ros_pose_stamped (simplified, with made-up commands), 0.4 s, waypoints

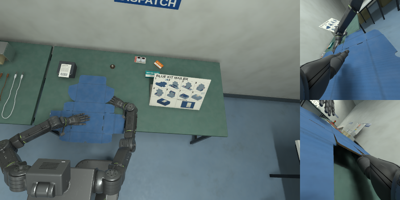R 623 -137 777, 19 36 -91, 42 81 41, 25, tips 46 87 63, 22 121 81, 4 129 85, -15 121 82, -33 102 73. L 435 95 843, 6 -5 -100, -46 88 -7, 25, tips 47 -88 62, 23 -121 81, 4 -129 86, -14 -119 86, -34 -104 71. Base. Camera 122 -276 2227, 36 -10 -93, 4 -99 12
right_pose: {position: {x: 0.6234, y: -0.1372, z: 0.7771}, orientation: {x: 0.234, y: 0.950, z: 0.201, w: 0.051}}
right_gripper: {position: 0.0254}
right_thumb: {thumb_x: 0.0465, thumb_y: 0.0873, thumb_z: 0.0626}
right_index: {index_x: 0.0223, index_y: 0.1213, index_z: 0.0808}
right_middle: {middle_x: 0.0042, middle_y: 0.1293, middle_z: 0.0853}
right_ring: {ring_x: -0.0147, ring_y: 0.1212, ring_z: 0.0821}
right_little: {little_x: -0.0330, little_y: 0.1020, little_z: 0.0733}
left_pose: {position: {x: 0.4354, y: 0.0955, z: 0.8427}, orientation: {x: -0.239, y: 0.970, z: -0.032, w: 0.021}}
left_gripper: {position: 0.0246}
left_thumb: {thumb_x: 0.0466, thumb_y: -0.0876, thumb_z: 0.0621}
left_index: {index_x: 0.0227, index_y: -0.1206, index_z: 0.0811}
left_middle: {middle_x: 0.0036, middle_y: -0.1289, middle_z: 0.0859}
left_ring: {ring_x: -0.0141, ring_y: -0.1186, ring_z: 0.0858}
left_little: {little_x: -0.0336, little_y: -0.1039, little_z: 0.0710}
base: {forward: 0.0000, left: 0.0000, turn_left: 0.000}

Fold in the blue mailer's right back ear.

right_pose: {position: {x: 0.6233, y: -0.1374, z: 0.7771}, orientation: {x: 0.234, y: 0.950, z: 0.202, w: 0.050}}
right_index: {index_x: 0.0223, index_y: 0.1219, index_z: 0.0805}
right_middle: {middle_x: 0.0044, middle_y: 0.1293, middle_z: 0.0852}
right_ring: {ring_x: -0.0147, ring_y: 0.1212, ring_z: 0.0822}
right_little: {little_x: -0.0339, little_y: 0.1036, little_z: 0.0710}
left_pose: {position: {x: 0.4810, y: 0.0688, z: 0.8467}, orientation: {x: -0.128, y: 0.992, z: 0.000, w: -0.001}}
left_gripper: {position: 0.0244}
left_thumb: {thumb_x: 0.0467, thumb_y: -0.0882, thumb_z: 0.0624}
left_index: {index_x: 0.0227, index_y: -0.1210, index_z: 0.0808}
left_middle: {middle_x: 0.0038, middle_y: -0.1283, middle_z: 0.0863}
left_ring: {ring_x: -0.0142, ring_y: -0.1208, ring_z: 0.0832}
left_little: {little_x: -0.0343, little_y: -0.1052, little_z: 0.0699}
base: {forward: 0.0001, left: -0.0002, turn_left: 0.000}
